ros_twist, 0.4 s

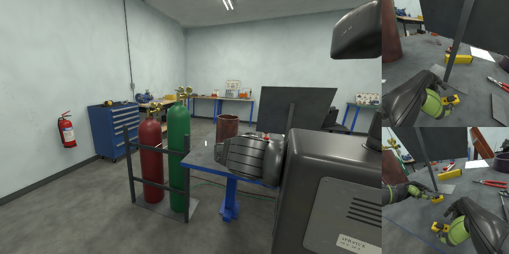R 538 -59 960, -17 70 -69, 97 23 0, 23, tips 15 20 124, 15 73 125, 6 43 74, -10 40 66, -22 39 60. L 626 73 958, 54 -50 -68, -68 -74 1, 23, tips 15 -20 124, 15 -73 125, 6 -43 74, -10 -40 66, -22 -39 60. Base. Camera -341 166 1402, 83 47 -29, 50 -87 1

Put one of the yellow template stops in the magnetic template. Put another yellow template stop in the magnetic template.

right_twist: {linear: {x: -0.003, y: 0.006, z: -0.007}, angular: {x: 0.00, y: 0.00, z: 0.00}}
right_gripper: {position: 0.023}
right_thumb: {thumb_x: 0.000, thumb_y: 0.000, thumb_z: 0.000}
right_index: {index_x: 0.000, index_y: 0.000, index_z: 0.000}
right_middle: {middle_x: 0.000, middle_y: 0.000, middle_z: 0.000}
right_ring: {ring_x: 0.000, ring_y: 0.000, ring_z: 0.000}
right_little: {little_x: 0.000, little_y: 0.000, little_z: 0.000}
left_twist: {linear: {x: 0.004, y: -0.004, z: -0.009}, angular: {x: -0.01, y: 0.00, z: 0.00}}
left_gripper: {position: 0.023}
left_thumb: {thumb_x: 0.000, thumb_y: 0.000, thumb_z: 0.000}
left_index: {index_x: 0.000, index_y: 0.000, index_z: 0.000}
left_middle: {middle_x: 0.000, middle_y: 0.000, middle_z: 0.000}
left_ring: {ring_x: 0.000, ring_y: 0.000, ring_z: 0.000}
left_little: {little_x: 0.000, little_y: 0.000, little_z: 0.000}
cmd_vel: {linear: {x: 0.000, y: 0.000}, angular: {z: 0.000}}
